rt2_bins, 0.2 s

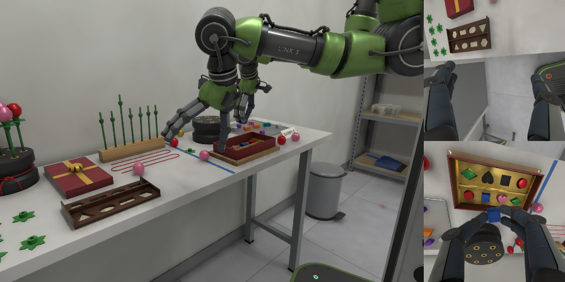R 446 -16 123, 9 10 -99, 4 99 10, 19, tips 0 -19 146, 12 17 147, -12 17 147. L 391 352 150, 38 23 -90, -41 -83 -38, 126, tips 0 75 145, 12 -74 147, -12 -74 147. Base. Camera 63 819 334, 50 -81 -31, -85 -52 -1

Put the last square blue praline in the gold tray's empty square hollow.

0 114 145 110 133 130 109 248 128 128 128 128 128 128 128 128 128 128 128 128 128 128 128 0 128 128 128 128 128 128 128 128 128 128 128 128
